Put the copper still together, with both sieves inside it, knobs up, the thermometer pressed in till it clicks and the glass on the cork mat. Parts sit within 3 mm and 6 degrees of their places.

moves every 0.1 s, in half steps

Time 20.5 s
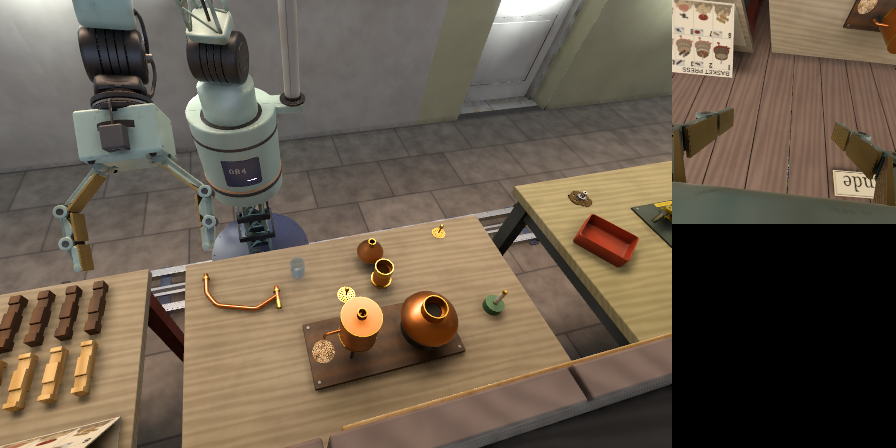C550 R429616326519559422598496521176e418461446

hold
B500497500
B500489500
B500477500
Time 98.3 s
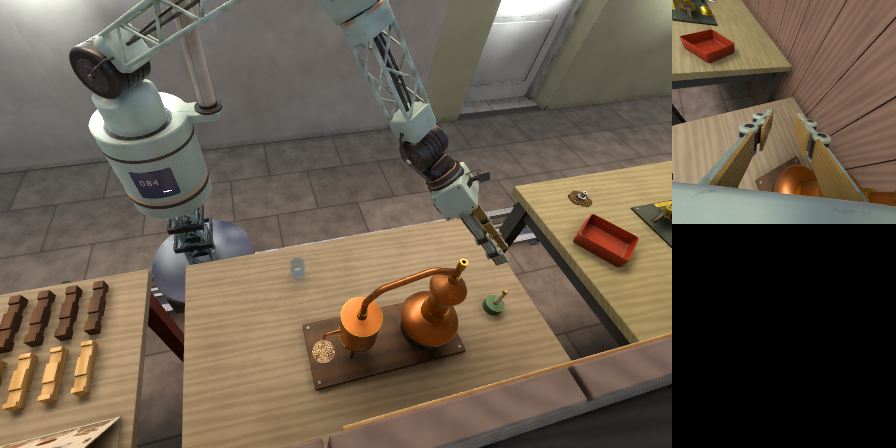C550 R616675376566564462465482408044e486531436

R578526492528492504500
R564530491520492505500
R560530493518494505500
R554530497514496505500
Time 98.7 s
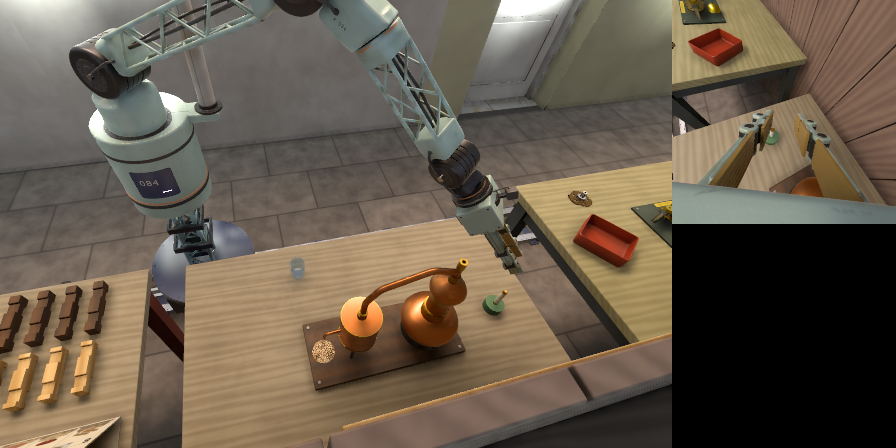C550 R626681374564572474469494405044e490542429

R544526502508500506500
R536524502506500506500
R530528498504500506500
R524532499506500504500
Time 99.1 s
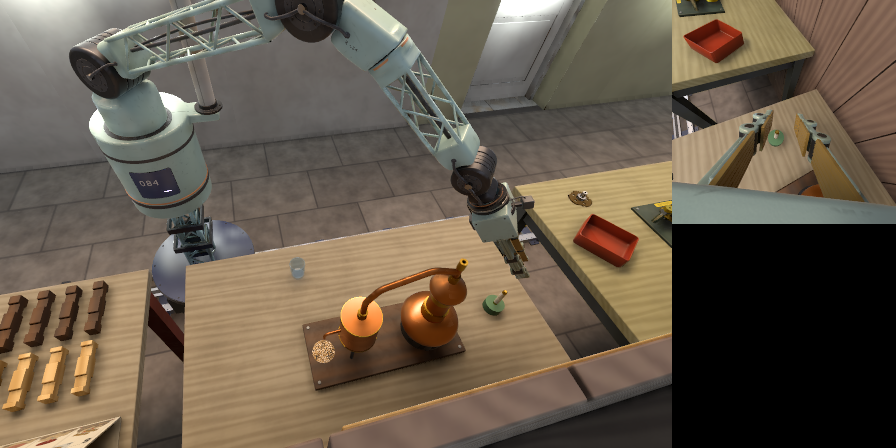C550 R634688374560577479469498405044e494552427

R526542501506502506500
R528568498509504512500
R528590498509504518500
R520596497507504516500
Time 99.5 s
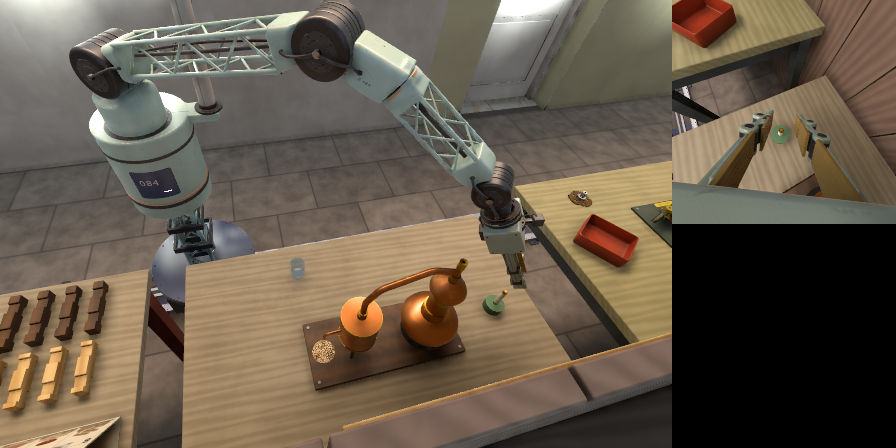C550 R640703373550585483467501406044e500570425

R510576499503504512500
R504552500500504506500
R502532500500502504500
R500514500
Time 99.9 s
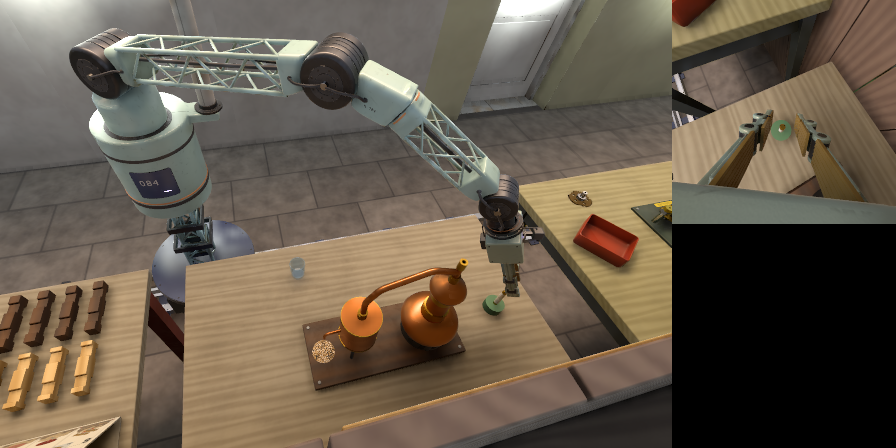C550 R640713373544588483465500406044e504585425

R500504500
hold
hold
R500512500
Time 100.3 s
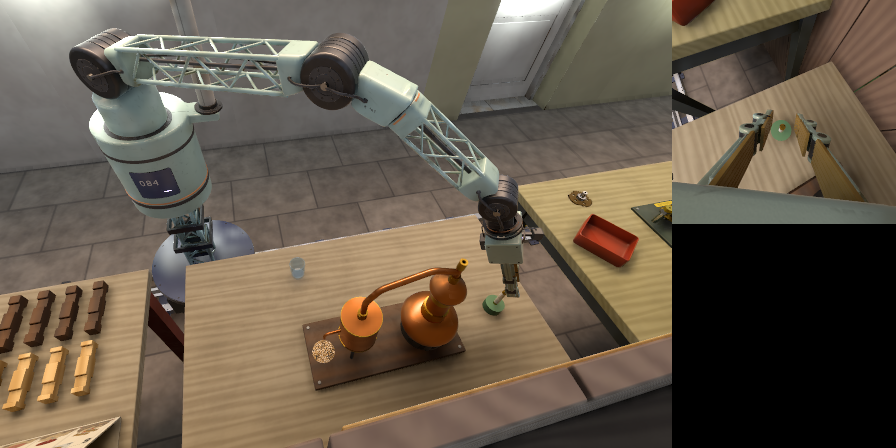C550 R640714373545588483465500406044e504586425

R500526500
R500546500
R500558500
R500562500
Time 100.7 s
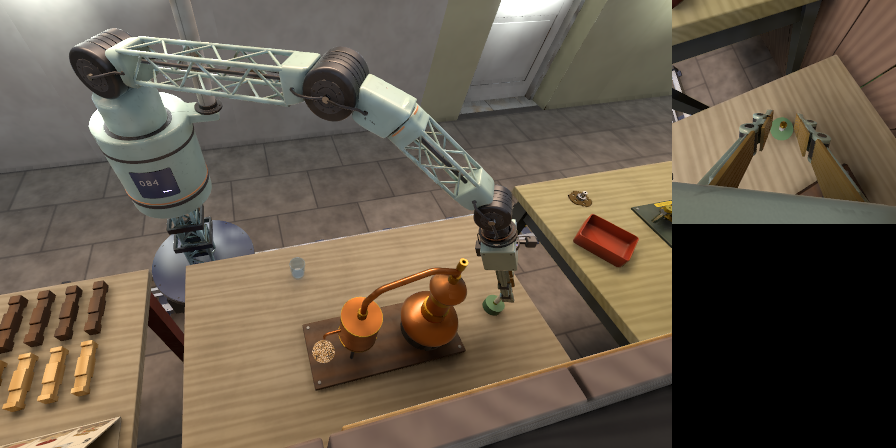C550 R640722374544588483465500406044e505592425

R500554500
R500540500
R502528500500502498464
R500518500
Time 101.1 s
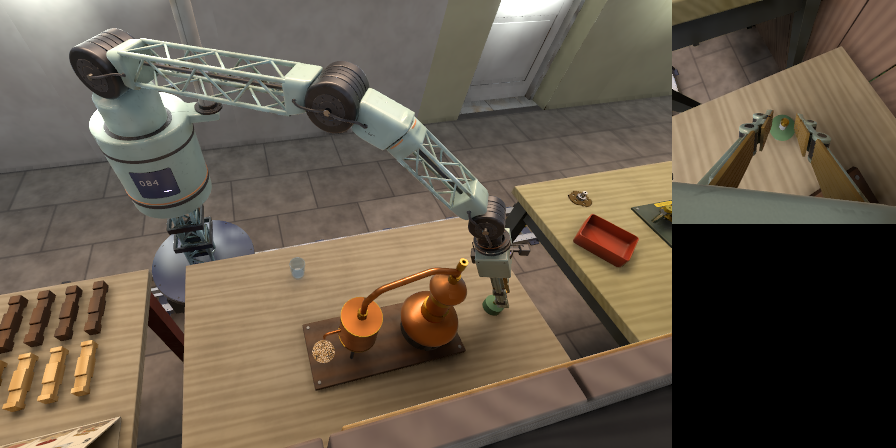C550 R641732373545588483464500407042e506600424

hold
hold
hold
hold
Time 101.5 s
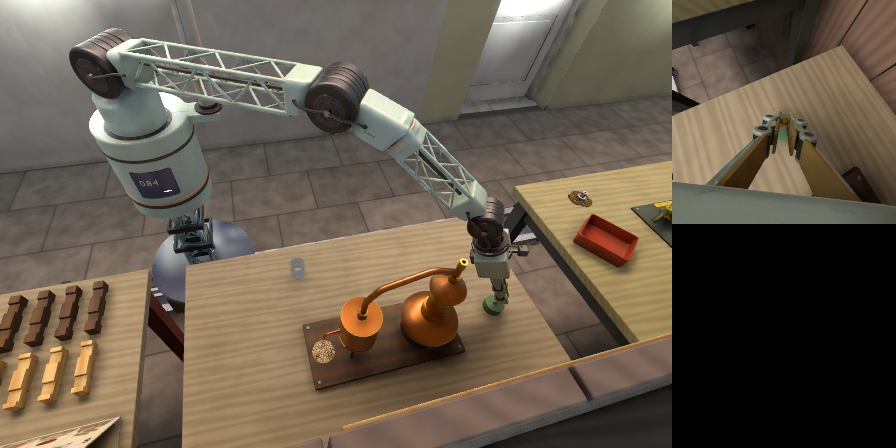C550 R640732373545588483464500407012e506600424

hold
R500500500
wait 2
R500488500
R500472500
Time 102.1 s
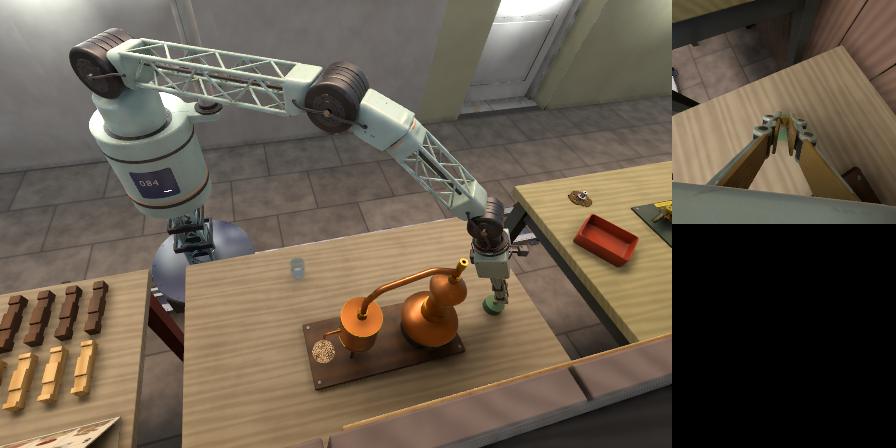C550 R640732373545588483464500407012e506599424

R500446500
R498428500
R496406500
R490392499
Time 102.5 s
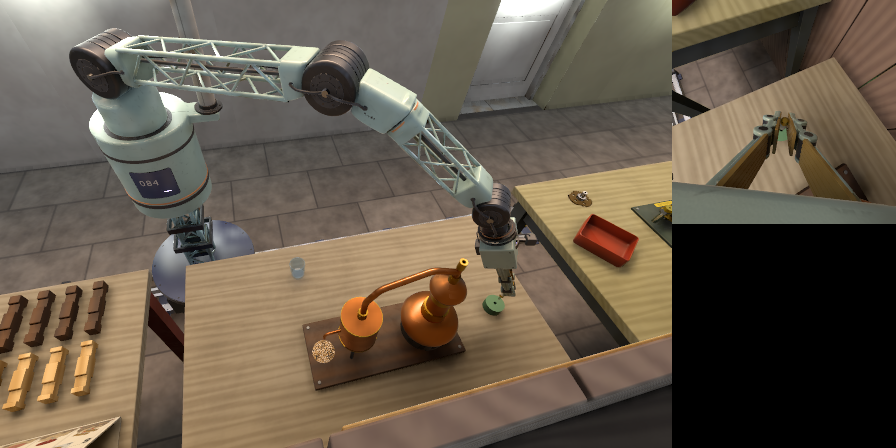C550 R640717373546587482464500407012e504587425

R484388495
R478388493
R471392492
R465392488500502504500
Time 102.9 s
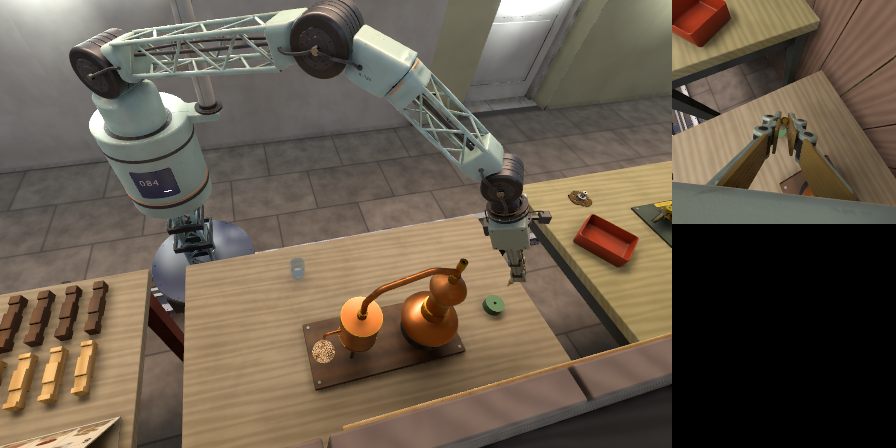C550 R636694372546587482464500407012e499566425

R459396486502504504500
R453398483502504504500
R443402481502504502500
R437406477500504502500
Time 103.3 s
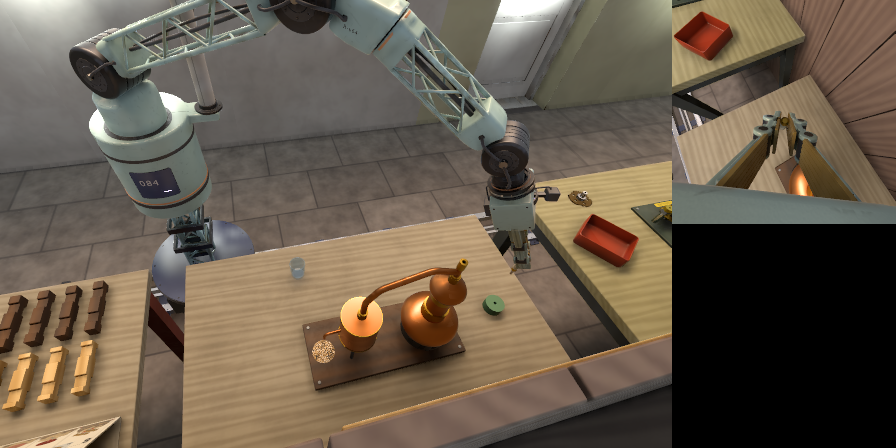C550 R626672369546587481462500408012e490545425

R431410476500506504500
R427416476502506506500
R420422474502506506500
R418426470502506504500
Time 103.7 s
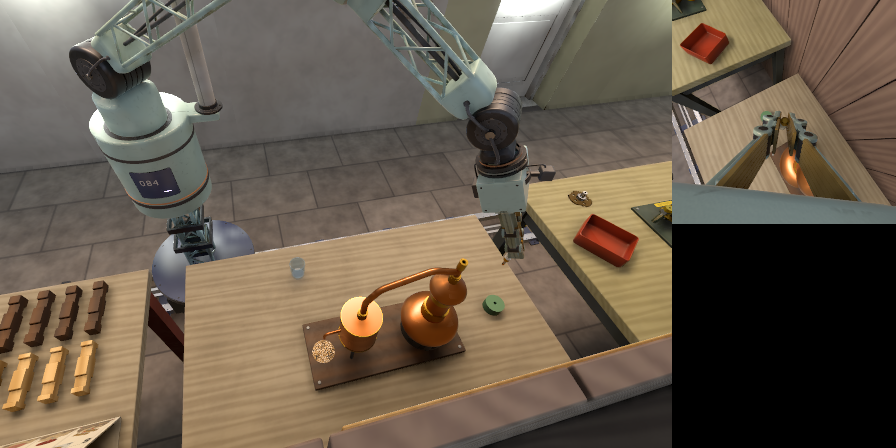C550 R611654364545587480458500409012e478526425

R416428471502506504500
R412430471500506504500
R412434471500508504500
R414440473500508504500
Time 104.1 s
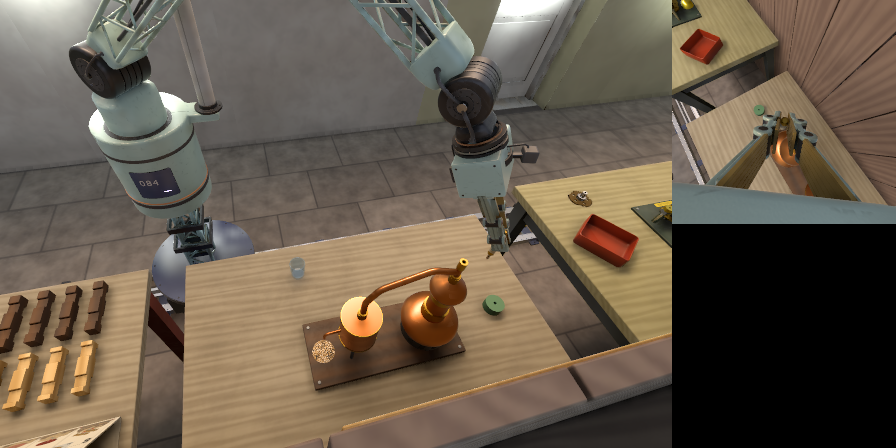C550 R595641359545587478455500411012e464509425

R424454474502506506500
R437470477502506506500
R459492484
R477508489
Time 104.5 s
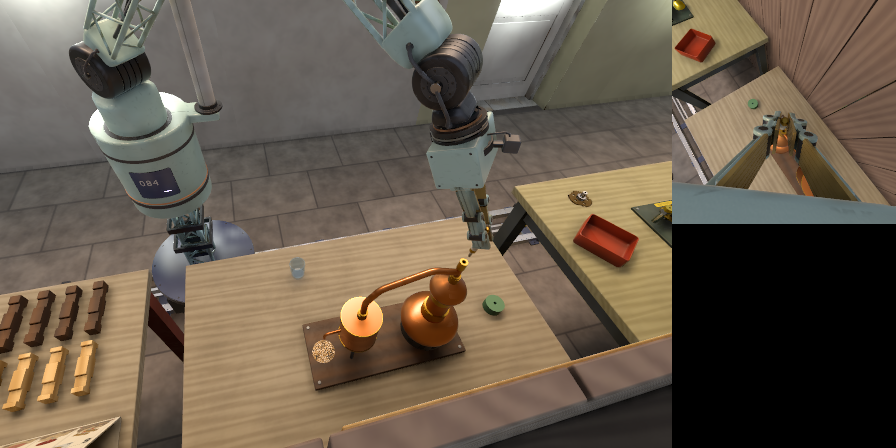C550 R580632354543587477451501413012e454500425

R492510494
hold
hold
hold
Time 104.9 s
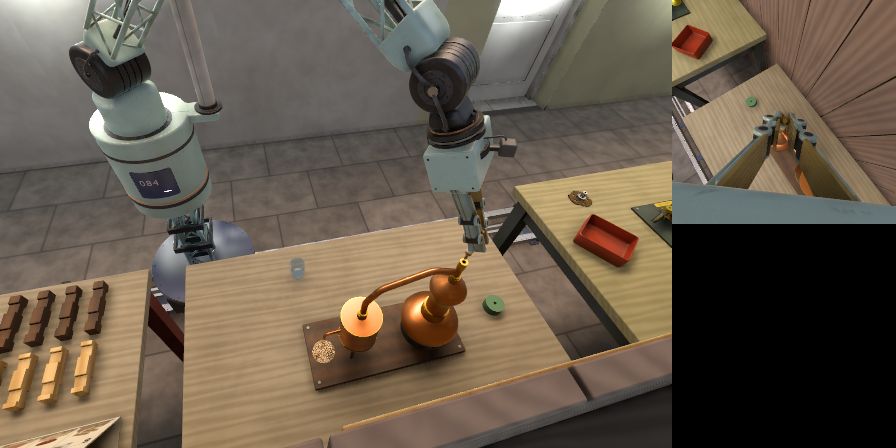C550 R578633353541588477451500413012e454501424

R500502500500502500500
R502504500
R504508500
R502512500
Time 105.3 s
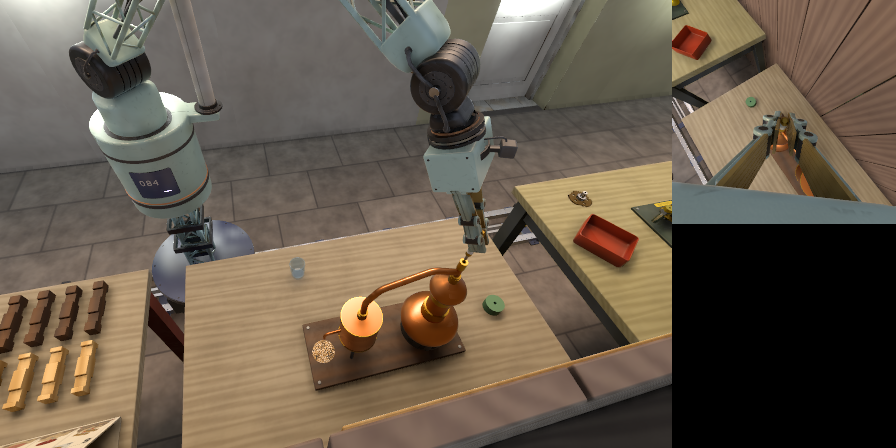C550 R579634353541588476450500413012e455501424

R500512500
R500510500
R500510500
R500510500
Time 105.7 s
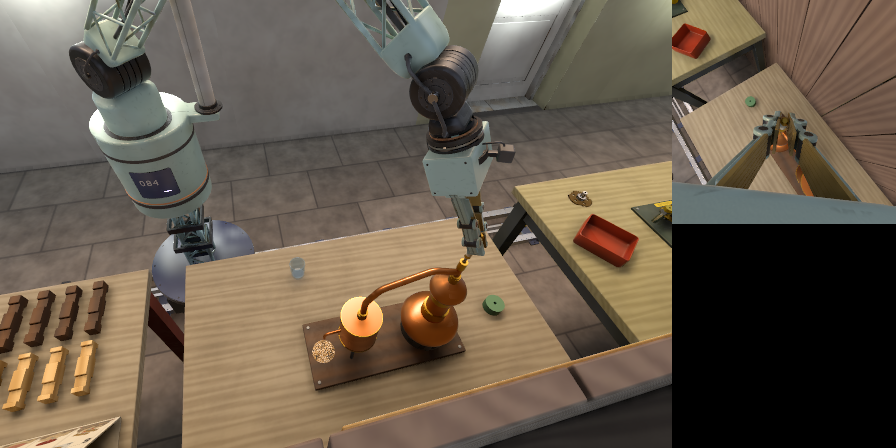C550 R579636353541588476450500413012e456502424

R500510500
R500512500
R500512500
R498512500
